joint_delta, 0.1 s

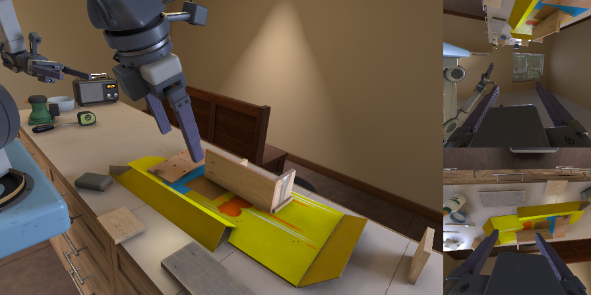R joints 45 -17 144 32 43 120, 519 -299 340, 43 9 -90, 8 99 14, 80. L joints 56 36 126 54 97 22, 554 243 342, 34 -94 -7, 93 34 -12, 80. Torso joints 879. Camera 290 -596 494, 68 62 -40, 70 -71 8

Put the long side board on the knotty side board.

R499500500500499500500 L492502494497493488500
